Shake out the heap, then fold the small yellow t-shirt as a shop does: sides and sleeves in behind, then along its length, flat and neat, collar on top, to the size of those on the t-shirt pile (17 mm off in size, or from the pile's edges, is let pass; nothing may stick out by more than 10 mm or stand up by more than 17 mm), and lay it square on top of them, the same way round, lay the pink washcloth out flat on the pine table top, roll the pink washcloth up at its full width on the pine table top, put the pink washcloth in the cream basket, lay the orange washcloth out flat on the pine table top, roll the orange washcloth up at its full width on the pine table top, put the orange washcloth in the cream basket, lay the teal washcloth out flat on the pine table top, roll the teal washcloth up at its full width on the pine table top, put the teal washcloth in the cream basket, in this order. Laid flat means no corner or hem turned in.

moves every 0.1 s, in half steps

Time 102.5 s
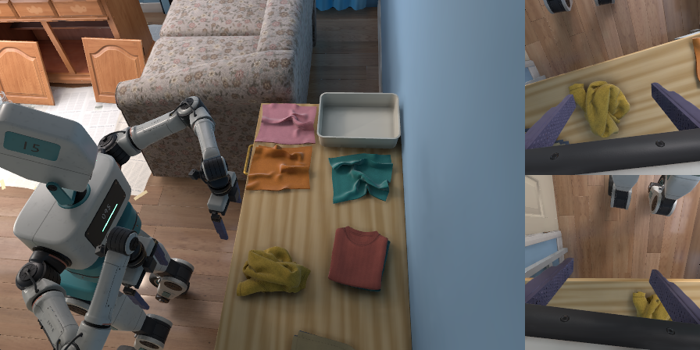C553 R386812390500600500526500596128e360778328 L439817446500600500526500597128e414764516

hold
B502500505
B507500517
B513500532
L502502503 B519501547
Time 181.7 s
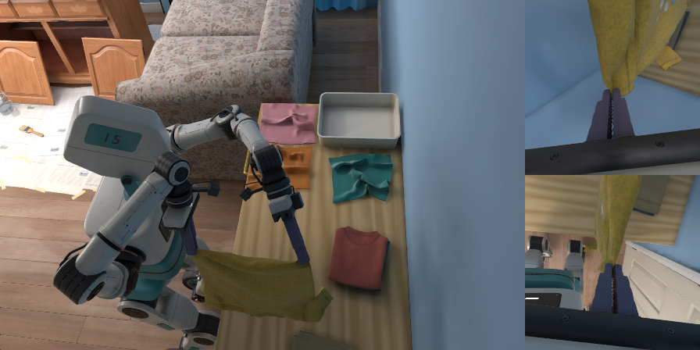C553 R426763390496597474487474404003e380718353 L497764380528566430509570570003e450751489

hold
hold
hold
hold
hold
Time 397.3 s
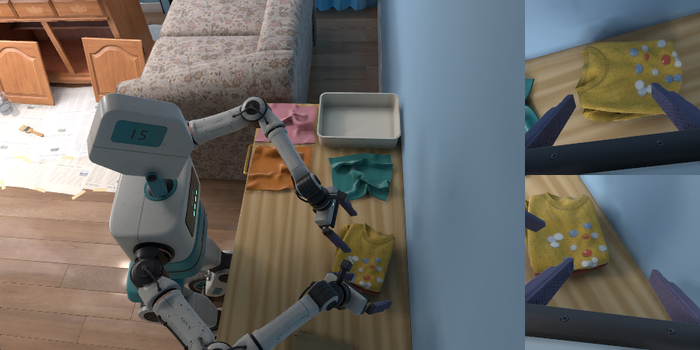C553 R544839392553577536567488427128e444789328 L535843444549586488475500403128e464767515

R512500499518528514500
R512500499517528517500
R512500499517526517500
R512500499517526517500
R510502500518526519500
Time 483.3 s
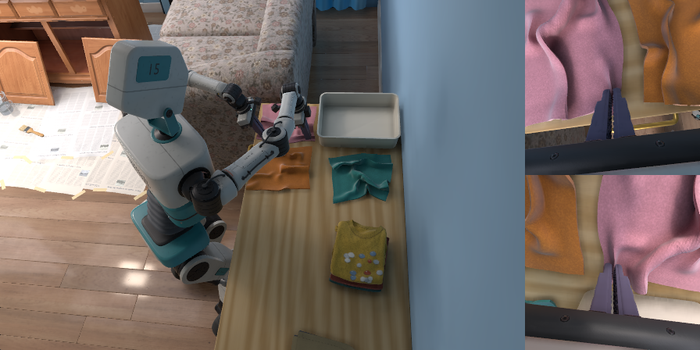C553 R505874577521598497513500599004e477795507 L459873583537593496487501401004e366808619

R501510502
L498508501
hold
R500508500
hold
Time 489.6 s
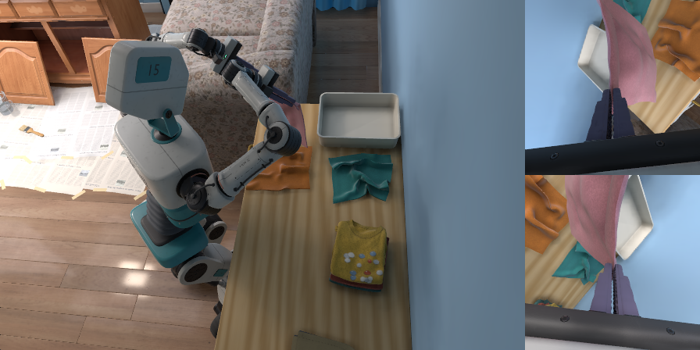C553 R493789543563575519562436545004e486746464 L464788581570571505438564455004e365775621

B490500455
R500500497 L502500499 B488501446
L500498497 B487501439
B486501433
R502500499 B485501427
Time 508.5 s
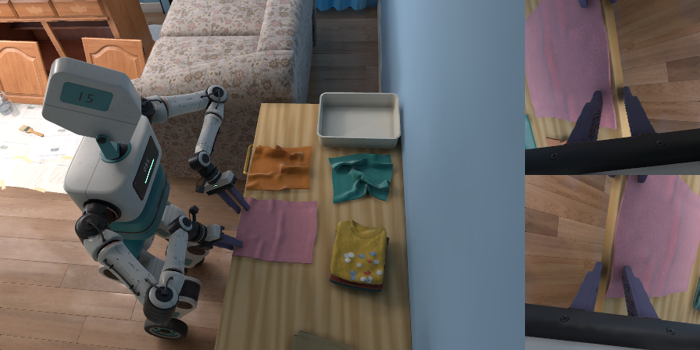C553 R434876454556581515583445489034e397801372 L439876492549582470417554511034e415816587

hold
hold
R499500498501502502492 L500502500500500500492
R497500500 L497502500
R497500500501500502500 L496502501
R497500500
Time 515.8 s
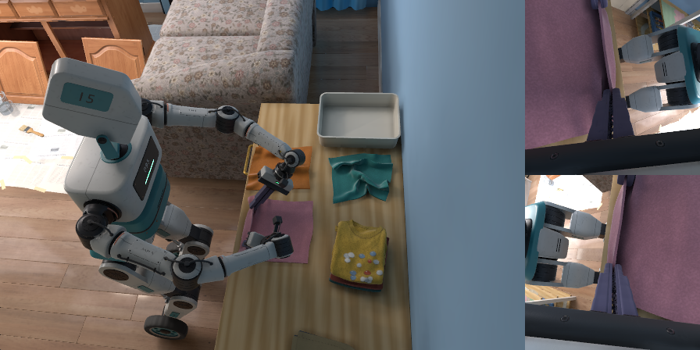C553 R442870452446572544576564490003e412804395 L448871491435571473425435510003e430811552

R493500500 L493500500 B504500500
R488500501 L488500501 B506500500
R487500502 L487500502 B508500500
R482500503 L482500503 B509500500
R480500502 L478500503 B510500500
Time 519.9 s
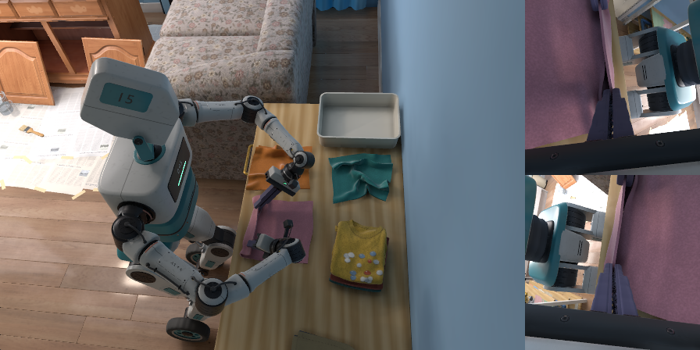C553 R447870452439565546569572490003e431805377 L452870491429565472431429509003e452816567

R491496501 L491496501
R488494501 L490496500500500503500
R488494501 L488494501
R487494502 L487492502
R487494502501498502500 L487494502
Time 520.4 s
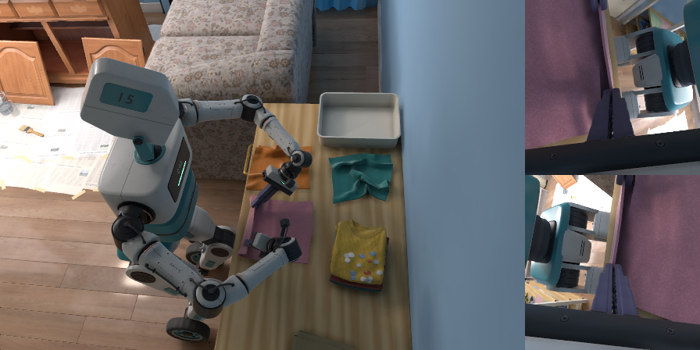C553 R444868452439565546569572490003e429804375 L449868491429564471431428509003e451816569

R490494503 L487494502
R491496501 L491496501
R493496500 L494496502
L496498501
hold
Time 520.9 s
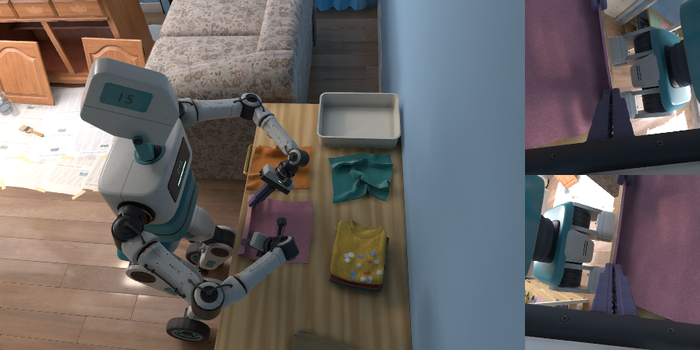C553 R442867452439564546569572491003e428804374 L447867491429564471431428509003e450816571

hold
R503502500500500500515 L504500499500500500515
R507502500500500500507 L507502500500502500507
R507502500 L509502499
R507502500 L507502500
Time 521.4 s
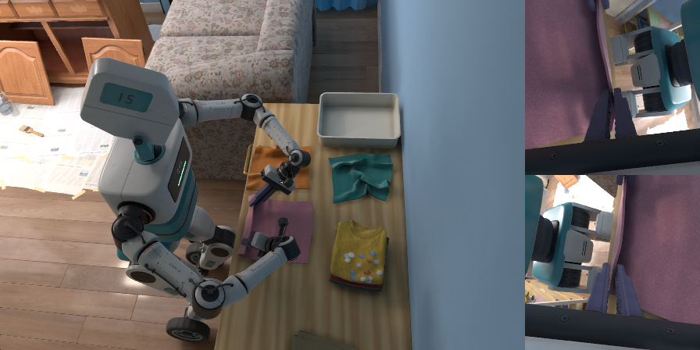C553 R443868452439564546569572491010e429804374 L448868491429564472431428510017e451816570

R504500499 L504500499
hold
hold
hold
hold
hold
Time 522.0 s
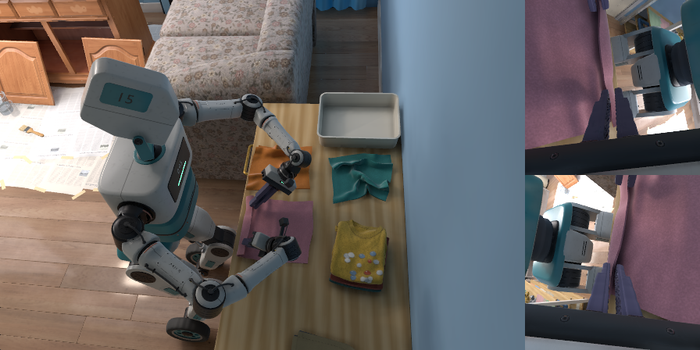C553 R443868452439564546569572491010e429804375 L448868491429564472431428510010e451816569

R502502499 L504502499
R506504498501502502500 L507502500501500502500
R510504497 L509504499
R513504498500500503500 L512504499501498502500
R514502500500500503500 L516502498501498504500
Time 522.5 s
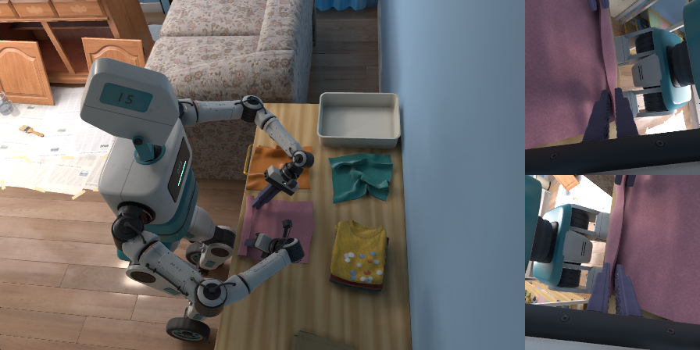C553 R446868452438563546567573491010e430805376 L451868491428563472432427509010e452816568

R516502498500500503500 L518502497
R518502497 L518502497
R518500497 L518500497500500497500
R516498498500500497500 L516498498
R516498498499500496500 L516496498499500496500
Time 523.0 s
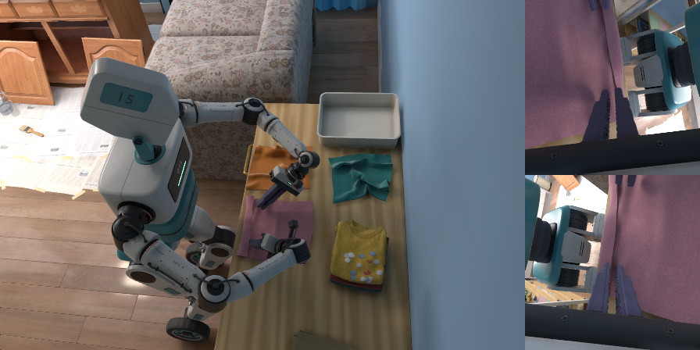C553 R450868451438563547567574491010e432805379 L455868490428563472433427509010e453815564

R513498498 L512496499
R509496499500500497500 L509498499500500497500
hold
hold
hold
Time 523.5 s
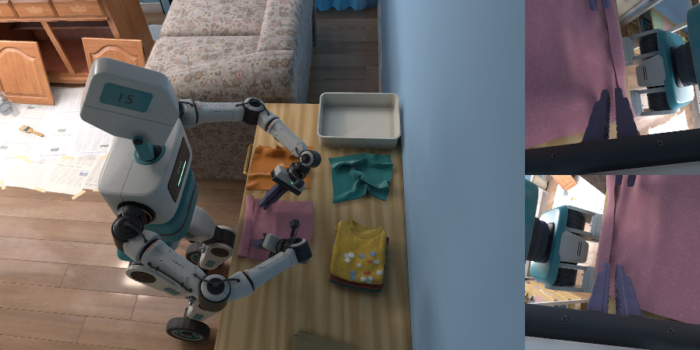C553 R452868451439564547569572491010e433805380 L457868490429565472431428509010e454815563

R500494500498500494536 L500494500499500496536
R500486503496500488500 L499486498499500488500
R498478504496500481500 L499478498498500480500
R498476501495498476500 L497476500497500475500
R497478502495498472500 L496478498497502472500
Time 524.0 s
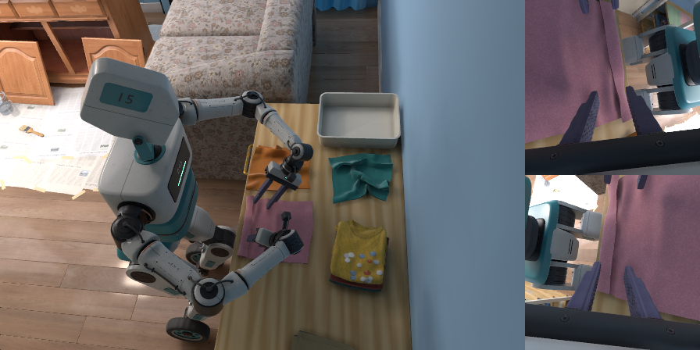C553 R452863452450575543580559489046e430800374 L457863490440575471420440510046e453811569

R496484505495498469500e480464468 L496484498498502470500
R495494503492498469500 L494494499498500467500
R494500502492500469500 L493502500498500467500
R492504503492500469500 L492504499498502467500
R492504503492500469500 L492504499500502468500
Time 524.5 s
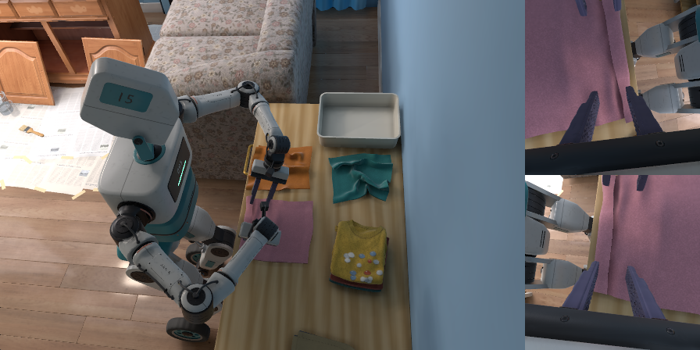C553 R450862453475590537594531486046e425792367 L455862489467589470406469512046e450807578

R490504503492498469500 L490504500500500468500
R490502503492498469500 L488504501500500468500
R487504502492500469500 L486502500498500467500
R487504502494500467500 L486502500498500467500
R485502503493498470500 L486504500501502470500
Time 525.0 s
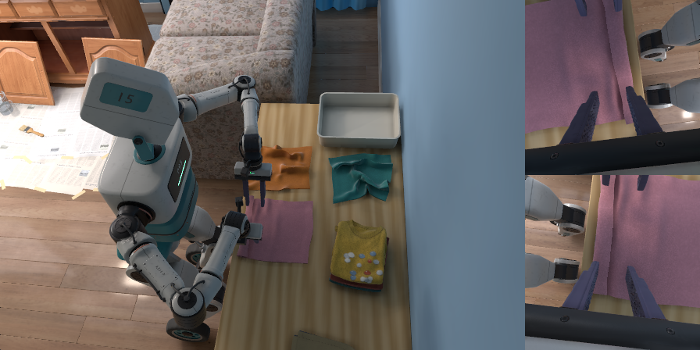C553 R447863453504595530599500486046e420788363 L451863489496595469401500512046e446805584

R487502502494498475500 L487504499501502474500
R490502503495500479500e502490503 L490502500500500480500e501494504
R491502501497500485500 L491502501500500486500
L496500501
L497500500499500498500
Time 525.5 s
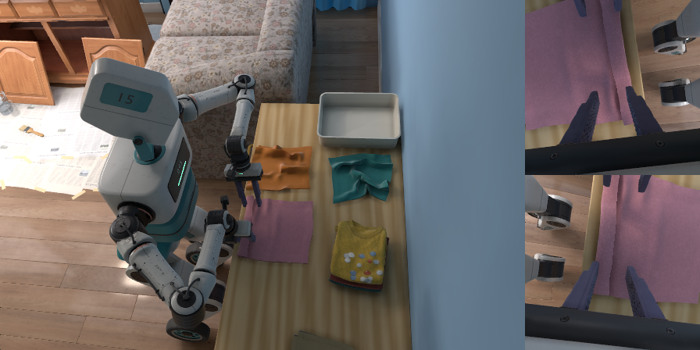C553 R444864454517595527598486487046e420787363 L449864489510595469402514513046e446804585

R500500500 L500500500
hold
hold
hold
R498504501498500501500 L496502501503500500500
R496506501497500502500 L492506503504500502500
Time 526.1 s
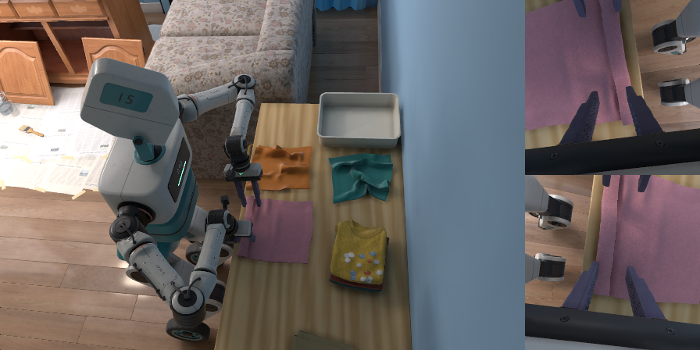C553 R444864454516595526598487487046e421787363 L449864490509595470402514513046e446804585

R493510497493500505500 L488510504506500505500
R492514496493502507500 L486514505509500506500
R492518496493502507500 L486518505509500506500
R490520497493500507500 L489520505509500506500
R494520499495500506500 L492520503507500507500
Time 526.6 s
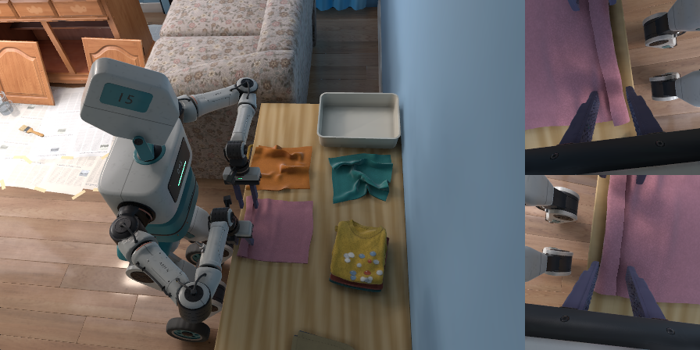C553 R442868453511597520599492487046e424787366 L445868491504597477401507514046e448806581

R497522500497500507500 L494520502505500507500
R499520498499500506500 L496520501
R498518501 L498520501501500502500
R498514501501500502500 L498516501500500503500
R500510500 L500510500500500503500
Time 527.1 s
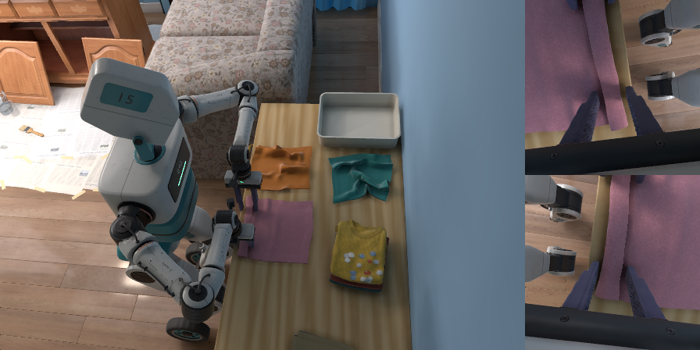C553 R442873453507598520599496487046e425790367 L445873491500598479401503514046e448808580

R500506500
R500502500
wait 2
R500500500498500501484 L500500500500500500484
hold
R500500500501500502500 L499502498
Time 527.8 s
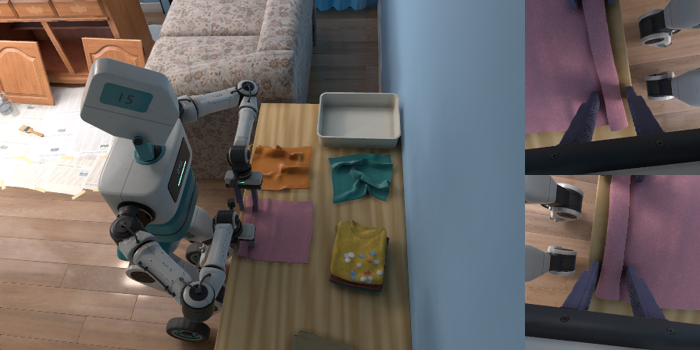C553 R442874453506598519599496487046e426791368 L445874491500598479401503514046e448808580

R497500500
L499500498500498500500
L500500500
hold
L500502500
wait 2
R499500498501500509490 L498500501500500507490
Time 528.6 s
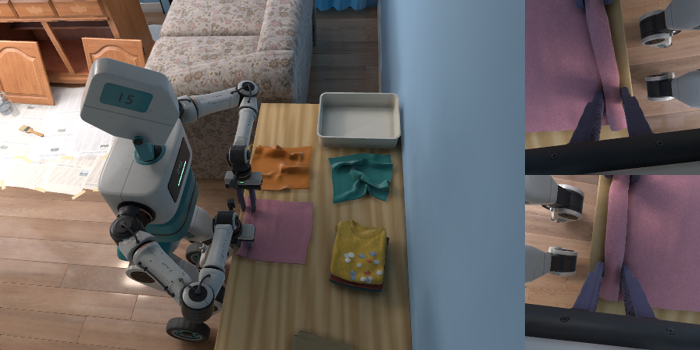C553 R441874453506598520599497487030e425791367 L444874491501598479401503513030e448808580

R497498500502500516500 L498498501502502513500
R498496501501500519500 L498498501503502518500
R498496501503500518500 L498498501503500518500
L498498501501500512500
L500500500
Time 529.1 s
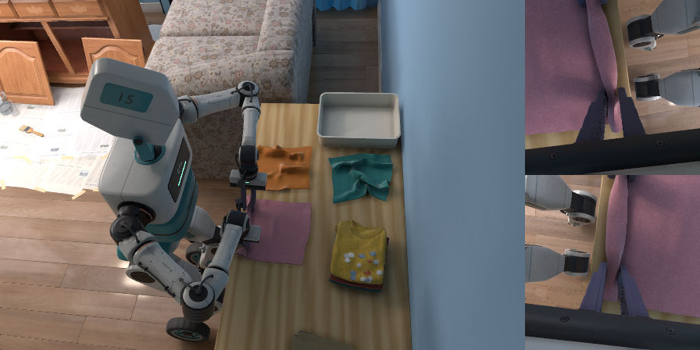C553 R441873453493597522599510487020e425791368 L444873491487597481401490513020e449808579

hold
hold
R500500500501500509490 L500500500500500507490
R503498500504502517490 L502498499499498516490
R503498500506502518490 L504498499498498518500
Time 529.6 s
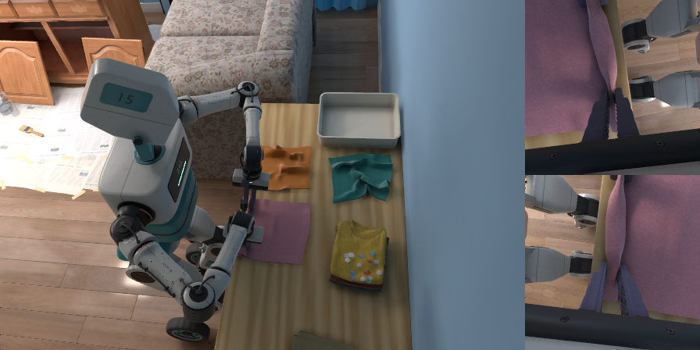C553 R441872453485596524597518486020e426792368 L444873491480596480402482513011e449808579

R503498500506500518500 L503498500500500517500
R503498500506500518500 L502498499501500519500
R502498499504500517500e506504508 L502498499500498517500
R500500500503500510503 L502498499498498511506
R500500500 L500500500500500503503
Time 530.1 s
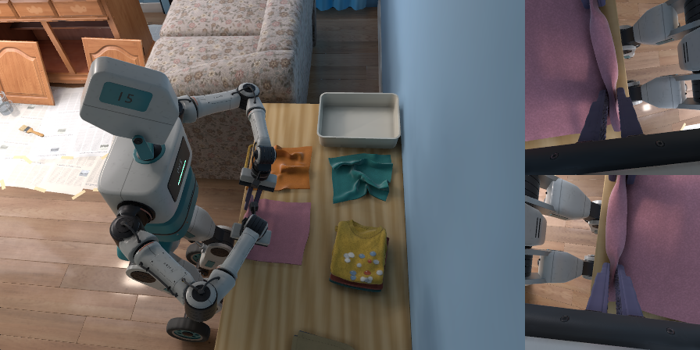C553 R441872453472592528594532487010e426793369 L445872491467592480406469512017e449809578

L500500500500500500495
L500500500
hold
hold
hold
hold
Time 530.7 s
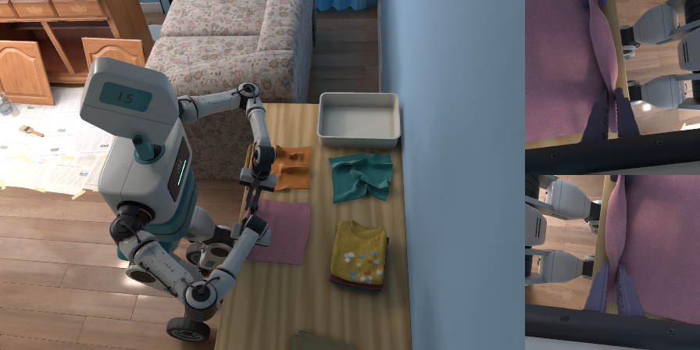C553 R441872453473592528594532487013e426793369 L445872491467592480406469512012e449809578

R502500499502502503500 L501498502501500504500
R502498499503502508500 L501498502501500512504
R502496499506502515500 L502496499498500518500
R501496502508502521500 L502496499497498524500
R500496500509502526500 L503496500497496527500
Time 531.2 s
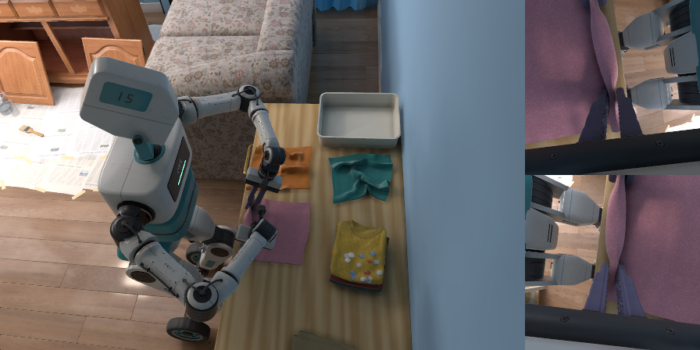C553 R442871453461586533589544488013e427796370 L445871491454586479411455512016e450810576

R503496500510502527500 L503496500497496530496
R503496500511504529500 L503496500498496531500
R503496498511506529500 L504496499498496531500
R503496498511506529500 L504496499499496530500
R504496499510504527500 L504496499498494528500
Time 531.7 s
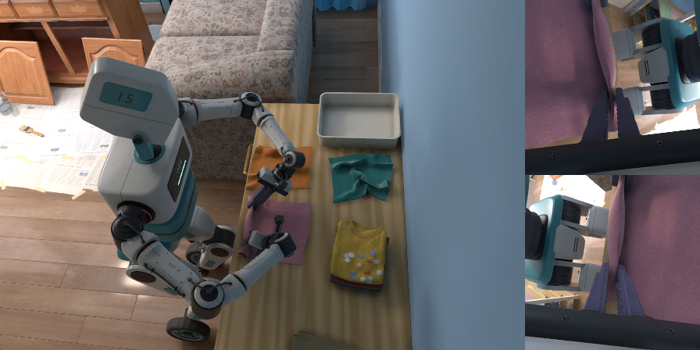C553 R443870453442568543572568490013e429803374 L446870491432568475428431509012e451815571

R504498499509504526500 L506496498497494527500
R504498499507504524500 L507498500499496526500
R504498499504504519500 L504498499501498519500
R504498499502502513500 L503498500501498512504
R500500500502502506500 L501500502500498507500
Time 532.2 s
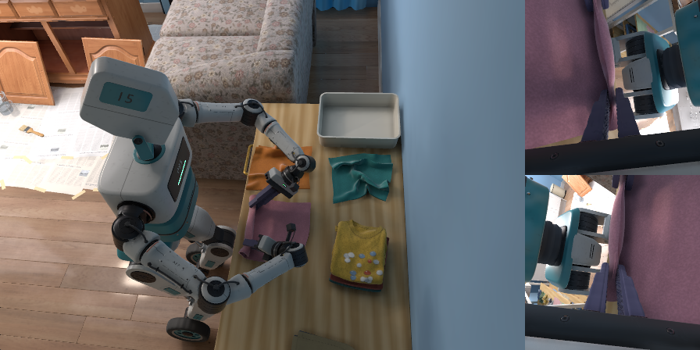C553 R444869453432554549559581492014e431808379 L448869491421555472441419508012e451818565

R500500500501502502497
R500500500500500500509
L500500500499500498496
hold
hold
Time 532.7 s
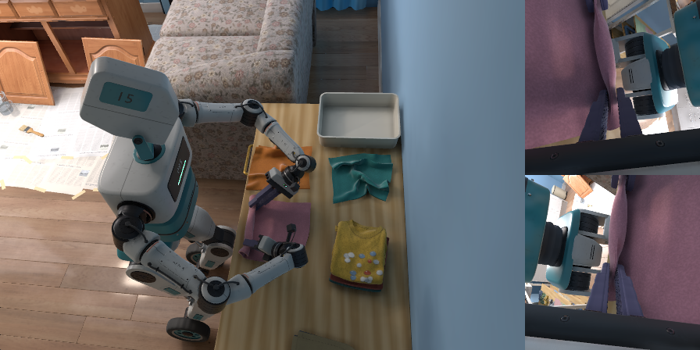C553 R444869453432554549558581492012e431808379 L448869491421554471442419508016e451818565

hold
hold
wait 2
R506500498496498491507 L506500498501502492508
R510500497494496482500 L510498497502504482500
R513498498494496477500 L513498498501504477500
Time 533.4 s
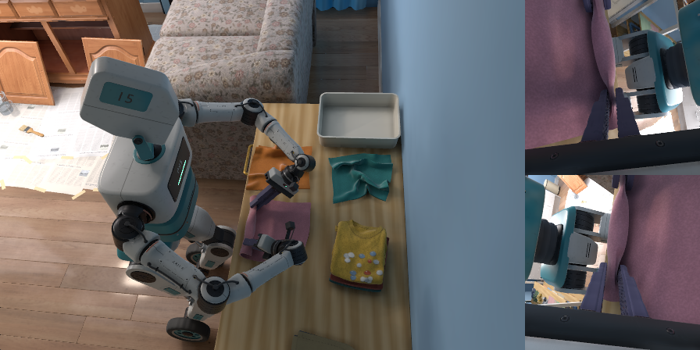C553 R445869452435560547564576491020e431806378 L449869491424560473436423508012e452817566

R513498498495496479500 L513498498499502478500
R509498499496498488500 L509500499500502486500
R503500500499500496500
hold
hold
